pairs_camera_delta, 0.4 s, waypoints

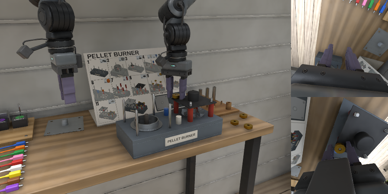R 109 -9 801, 3 95 31, 85 14 -50, 37. L -213 0 617, 3 95 31, -51 -25 82, 36. Base. Camera 373, -3 -95 -31

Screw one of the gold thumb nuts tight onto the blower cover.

R: position x=+0 y=+0 z=+0 rotation rx=-1.0 ry=-34.1 rz=-11.1 grip=-15 | L: position x=+0 y=+0 z=+0 | base forward=+0 left=+0 turn_left=+0.0
